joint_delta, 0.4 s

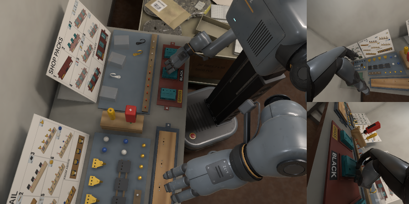R joints -55 1 -23 108 -37 3 -6, 296 -170 22, 46 -22 -86, 80 52 29, 0, tips 18 36 107, 25 54 109, 6 45 64, -14 42 57. L joints 21 87 13 124 84 -91 39, 500 348 557, 0 0 -100, -100 0 0, 96, tips 17 13 122, 29 -106 123, 6 -107 125, -18 -107 121. Torso joints 813. Base. Camera 628 347 1097, -17 -32 -93, -94 34 6

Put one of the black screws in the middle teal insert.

R500500500500500500500510t500491501i500507500m500500507r500497507 B500500500
